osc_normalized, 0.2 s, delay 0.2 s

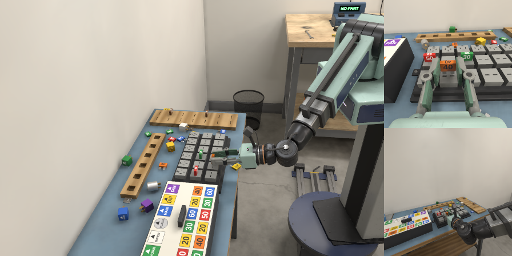R 604 250 904, 96 -23 -17, -24 -97 0, 28. Base. Camera 674 1113 1588, 0 -84 -54, -100 3 -6

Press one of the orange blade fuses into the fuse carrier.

[-0.003, 0.000, -0.029, 0.000, 0.000, 0.000, 1.00, 0.000, 0.000, 0.000]
